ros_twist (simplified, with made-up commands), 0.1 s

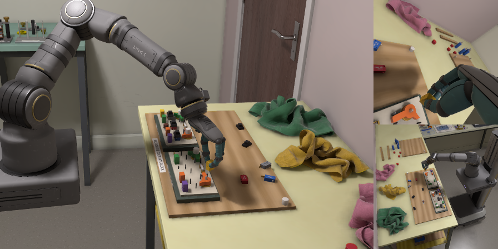R 488 -161 101, 1 -1 -100, 48 -88 1, 7, tips 13 28 104, 17 47 105, 4 48 105. Base. Camera 169 -1134 676, 23 88 -43, 97 -23 4

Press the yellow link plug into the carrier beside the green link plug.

twist: {linear: {x: -0.044, y: 0.144, z: 0.001}, angular: {x: 0.00, y: -0.02, z: 0.72}}
gripper: {position: 0.000}
thumb: {thumb_x: 0.000, thumb_y: 0.000, thumb_z: 0.000}
index: {index_x: 0.000, index_y: 0.000, index_z: 0.000}
middle: {middle_x: 0.000, middle_y: 0.000, middle_z: 0.000}
cmd_vel: {linear: {x: 0.000, y: 0.000}, angular: {z: 0.00}}
